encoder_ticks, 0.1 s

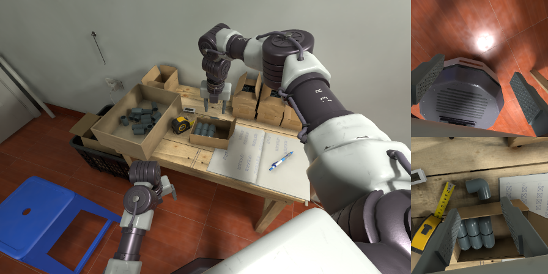R joints 92 30 -105 52 -75 3 150, 648 -341 684, 11 -8 -99, -60 -80 0, 60. L joints 16 -8 -31 89 6 -107 27, 445 -5 517, 0 0 -100, 0 -100 0, 104. Torso joints 519. Camera 124 -36 1226, 58 -29 -76, -45 -90 0
3091,2391,852,2641,1192,2080,3753,60,2226,1961,1694,3064,2112,835,2350,104,519

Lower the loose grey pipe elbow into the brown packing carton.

3079,2384,848,2624,1203,2082,3744,60,2226,1961,1694,3062,2112,837,2350,104,519
